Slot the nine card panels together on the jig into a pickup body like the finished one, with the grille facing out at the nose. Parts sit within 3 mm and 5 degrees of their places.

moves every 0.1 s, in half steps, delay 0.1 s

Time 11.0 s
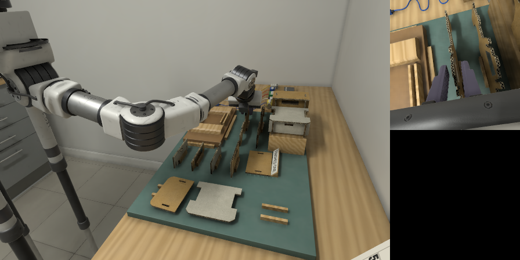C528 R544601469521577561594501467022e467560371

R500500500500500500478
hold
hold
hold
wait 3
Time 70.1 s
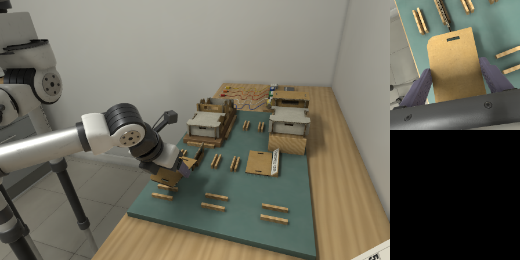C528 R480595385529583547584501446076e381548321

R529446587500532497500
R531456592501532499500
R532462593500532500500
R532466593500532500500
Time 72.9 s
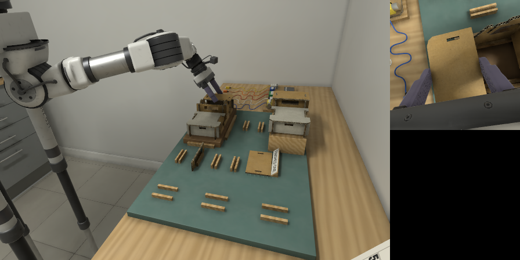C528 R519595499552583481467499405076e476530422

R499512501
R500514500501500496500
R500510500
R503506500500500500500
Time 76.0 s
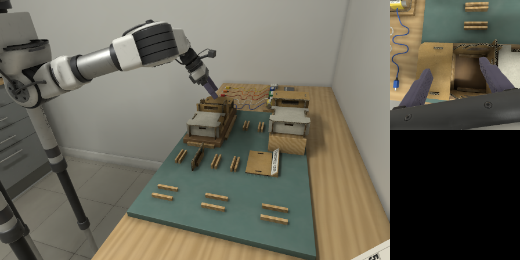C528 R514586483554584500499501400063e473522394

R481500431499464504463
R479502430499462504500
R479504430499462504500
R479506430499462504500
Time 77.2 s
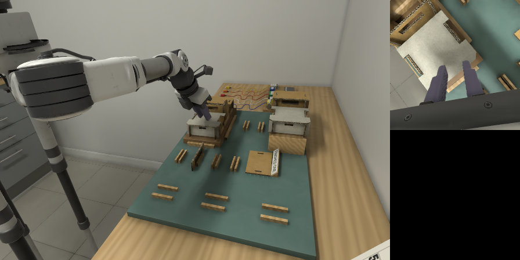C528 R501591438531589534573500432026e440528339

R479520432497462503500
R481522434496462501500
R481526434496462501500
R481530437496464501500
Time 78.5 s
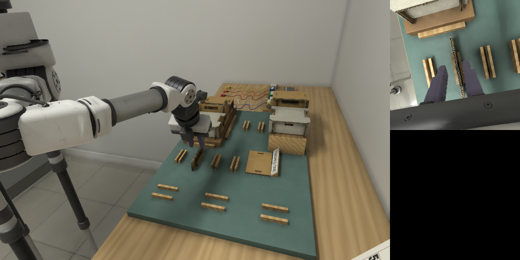C528 R494603416514591540594500467026e423540328

R501542499
R500532500
R499518501
hold
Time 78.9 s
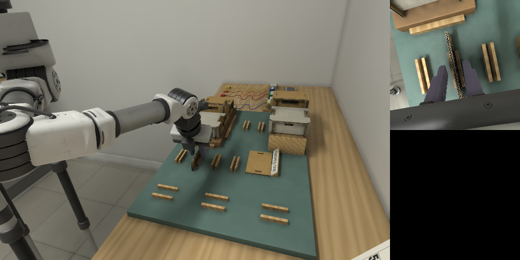C528 R494611416513590541594501467026e424544329

hold
R500500500500500500474
hold
hold
hold
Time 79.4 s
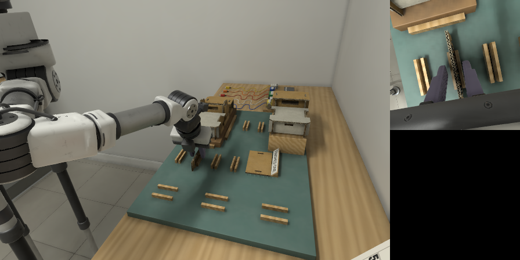C528 R494611416513590541594501467015e424544329

hold
hold
hold
hold
R499480499
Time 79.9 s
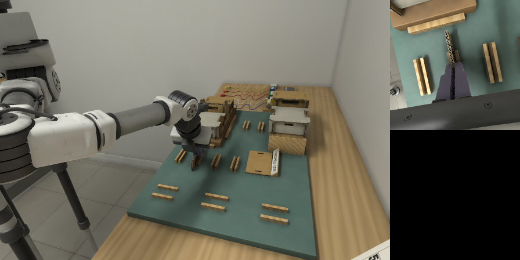C528 R495611416513590541594501467003e424544329

R500460500499502501500
R502442507501512504500
R503434514503524508500
R506436520504532510500
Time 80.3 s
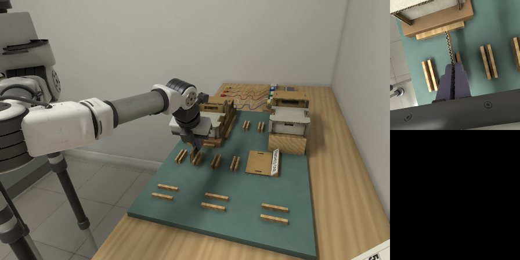C528 R495600417514590540591504458003e424537329

R507442527506534508500
R509450534507534510500
R509454539507534510500
R510456544507536510500
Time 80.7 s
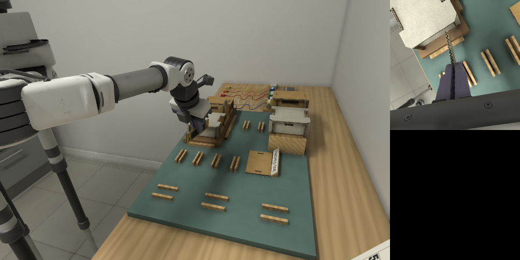C528 R497589424518590540577513437003e428529332

R512460545507536507500
R513462546509534506500
R513466549510534507500
R515468551510536507500
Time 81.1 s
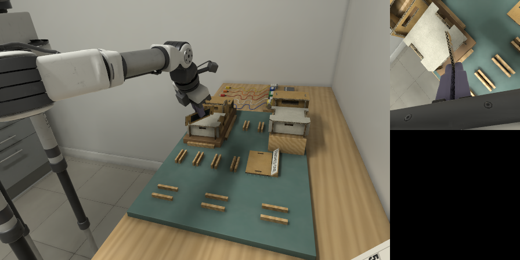C528 R499581434523588540557521421003e433522337

R515472554510536507500
R513476555510534504500
R516478555510534504500e533472535
R515482556510536504500e540496533
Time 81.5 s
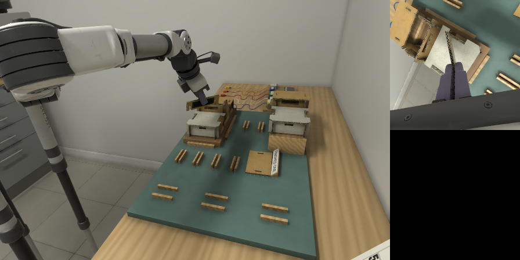C528 R503575445530587540535529411003e440514344

R516486558511536503500e543506533
R516492558513536501500e540496539
R518496559513536501500e543504542
R516502558513536501500e547520543
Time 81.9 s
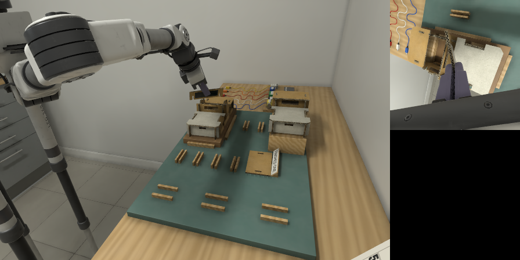C528 R506573458539584538510537408003e450515352

R518508556513536501500e547516549
R518514556511534500500e545506552
R516522555511534497500
R515530551511536497500
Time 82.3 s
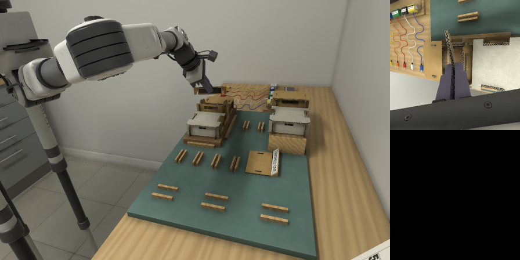C528 R510576470548581534487545412003e459518363

R513536544511534497500
R510538535507524498500
R509534525504514499500
R504520515503506500500
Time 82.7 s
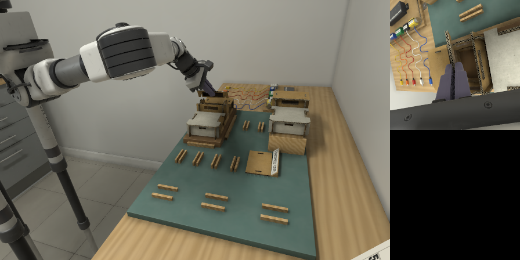C528 R512584478555578529472550418003e466522373

R501508504
hold
hold
R501504504
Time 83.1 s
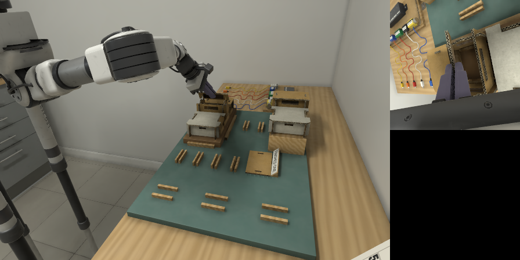C528 R513585478555578529471550419003e467523373

R503512511499500499500
R504524515
R506534520
R507538521
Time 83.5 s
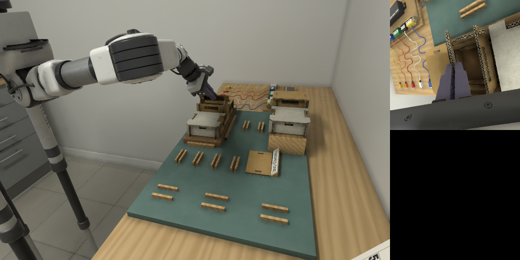C528 R514589481556578528471550418003e469526377

R506536520e513518527
R504526513
R502514507
hold
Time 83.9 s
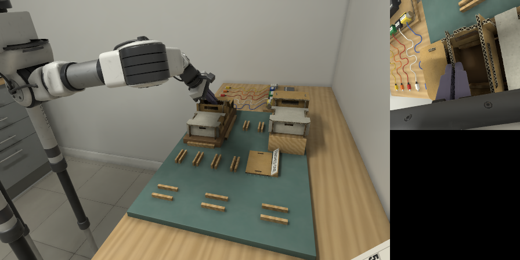C528 R515595484556578528471550418003e471529380

hold
R501502501500500500515
hold
R500500500
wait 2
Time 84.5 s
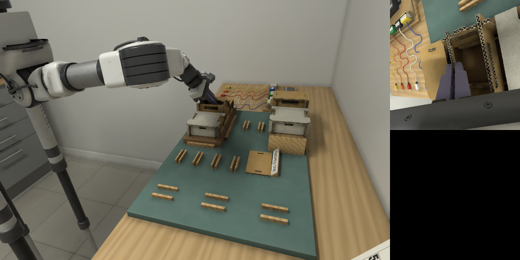C528 R514595484555578528471550418011e471529380

hold
hold
hold
R496476487
R493454473499496501500
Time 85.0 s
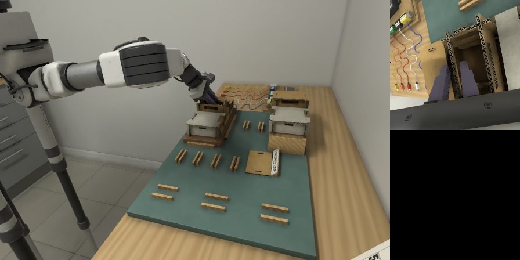C528 R514594484555578528471550418018e470528379

R495448459494484500500
R502456455490472499500
R511468452487464499500
R518480450486462497500
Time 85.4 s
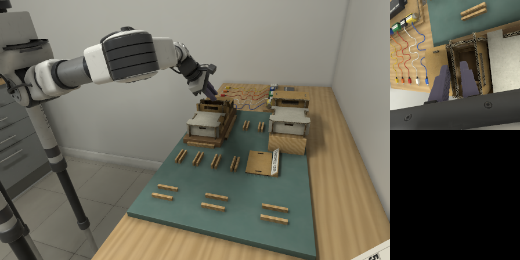C528 R514584475552579532483546413018e464521368

R525490449487464496500
R528498449489464494500e470492459
R528504449489462494500e474500464
R528506452487462493500
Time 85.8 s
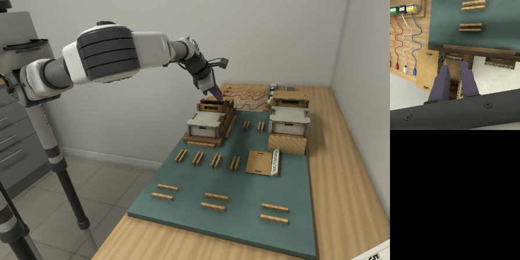C528 R519582464545581538509538408018e457519360

R529510453489462492500
R532514453489462492500
R532516453490464490500
R532516456490464490500
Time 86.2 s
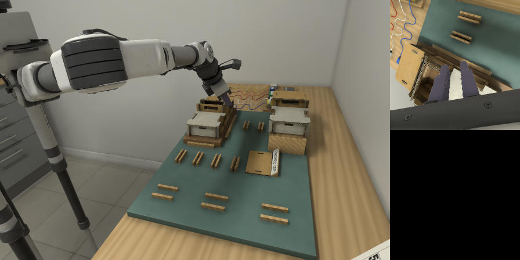C528 R525585454538582542536529411018e454524354

R532518456490462490500
R531520457491462489500
R531522457494462489500
R532522459494462489500
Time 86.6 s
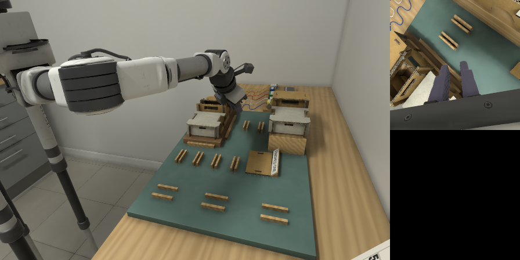C528 R532589445532582547561520423018e453533350

R532526459496464487500
R533526460494464486500
R533528460494462486500
R531528463497462486500
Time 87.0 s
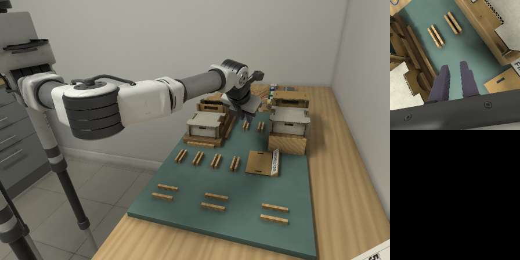C528 R539594436526582552581511442018e453543349

R529532464498464487500
R528532466498466487500
R525534471500474489500
R520534477500484494500
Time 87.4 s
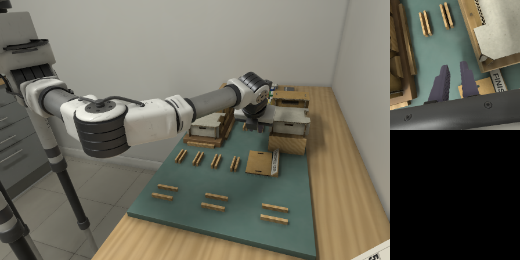C528 R545601428520580557593502464018e455553351

R511522486500492497500
hold
hold
hold
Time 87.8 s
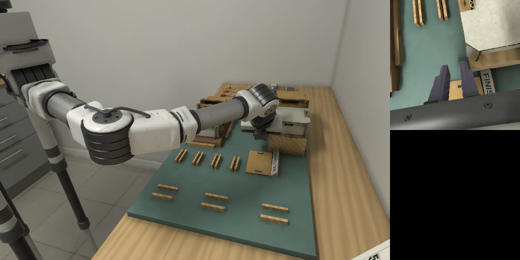C528 R547604426518579558595500470018e455555352

R499520501
R499540501499502501500
R500544500
R500534500
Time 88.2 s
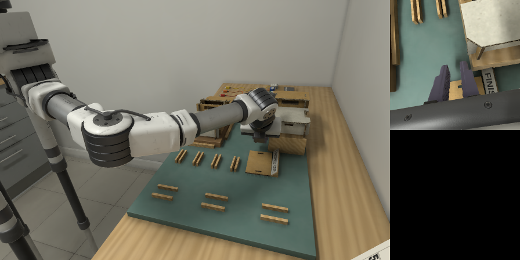C528 R547610426518580557595501469018e455558353

R499522499
R497514494
R497508489
R494504486
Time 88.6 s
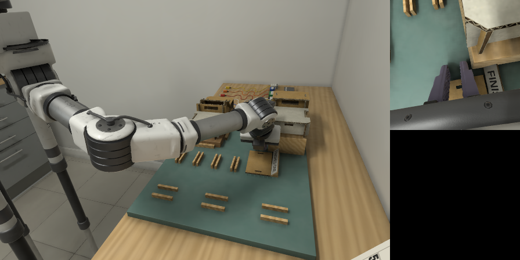C528 R546614425518580557595501469018e454560353

R491500477
R488500469
R485502458
R481502451500500500500
